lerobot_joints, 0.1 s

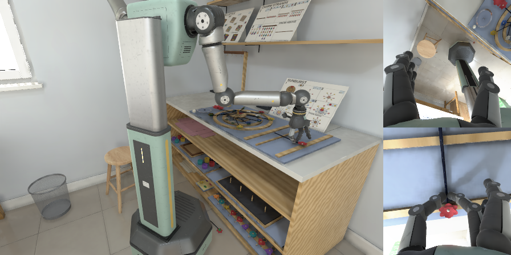R joints 7 6 63 87 2 -90 -37, 306 -637 835, 9 -5 -99, 88 -47 10, 0, tips 0 -10 144, 23 77 145, 0 8 146, -23 84 143. L joints 161 52 -139 121 -84 39 -127, 410 329 1315, 0 0 -100, 0 -100 0, 126, tips 0 76 145, 23 -74 147, 0 -74 147, -23 -74 147. Torso joints 888. Base. Camera -782 -694 1308, 77 50 -38, 54 -84 -2
{"right_j1.pos": 6.9, "right_j2.pos": 6.2, "right_j3.pos": 63.5, "right_j4.pos": 86.8, "right_j5.pos": 2.0, "right_j6.pos": -90.5, "right_j7.pos": -37.4, "right_grip.pos": 0, "right_thumb_x.pos": 0.0, "right_thumb_y.pos": -10.2, "right_thumb_z.pos": 144.1, "right_index_x.pos": 23.0, "right_index_y.pos": 77.5, "right_index_z.pos": 145.2, "right_middle_x.pos": 0.0, "right_middle_y.pos": 7.7, "right_middle_z.pos": 146.1, "right_ring_x.pos": -23.0, "right_ring_y.pos": 83.8, "right_ring_z.pos": 143.2, "left_j1.pos": 161.3, "left_j2.pos": 52.0, "left_j3.pos": -138.7, "left_j4.pos": 121.1, "left_j5.pos": -83.7, "left_j6.pos": 38.9, "left_j7.pos": -126.8, "left_grip.pos": 100, "left_thumb_x.pos": 0.0, "left_thumb_y.pos": 75.7, "left_thumb_z.pos": 144.9, "left_index_x.pos": 23.0, "left_index_y.pos": -74.0, "left_index_z.pos": 146.6, "left_middle_x.pos": 0.0, "left_middle_y.pos": -74.0, "left_middle_z.pos": 146.6, "left_ring_x.pos": -23.0, "left_ring_y.pos": -74.0, "left_ring_z.pos": 146.6, "t1.pos": 888.1, "forward.pos": 0.0, "left.pos": 0.0, "turn_left.pos": 0.0}

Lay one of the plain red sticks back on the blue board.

{"right_j1.pos": 6.8, "right_j2.pos": 6.1, "right_j3.pos": 63.6, "right_j4.pos": 87.0, "right_j5.pos": 2.0, "right_j6.pos": -90.5, "right_j7.pos": -37.5, "right_grip.pos": 0, "right_thumb_x.pos": 0.0, "right_thumb_y.pos": -5.2, "right_thumb_z.pos": 142.0, "right_index_x.pos": 23.0, "right_index_y.pos": 77.6, "right_index_z.pos": 145.1, "right_middle_x.pos": 0.0, "right_middle_y.pos": -0.3, "right_middle_z.pos": 142.7, "right_ring_x.pos": -23.0, "right_ring_y.pos": 89.2, "right_ring_z.pos": 139.6, "left_j1.pos": 161.3, "left_j2.pos": 52.0, "left_j3.pos": -138.7, "left_j4.pos": 121.1, "left_j5.pos": -83.7, "left_j6.pos": 38.9, "left_j7.pos": -126.8, "left_grip.pos": 100, "left_thumb_x.pos": 0.0, "left_thumb_y.pos": 75.7, "left_thumb_z.pos": 144.9, "left_index_x.pos": 23.0, "left_index_y.pos": -74.0, "left_index_z.pos": 146.6, "left_middle_x.pos": 0.0, "left_middle_y.pos": -74.0, "left_middle_z.pos": 146.6, "left_ring_x.pos": -23.0, "left_ring_y.pos": -74.0, "left_ring_z.pos": 146.6, "t1.pos": 888.1, "forward.pos": -0.1, "left.pos": -0.1, "turn_left.pos": 0.0}
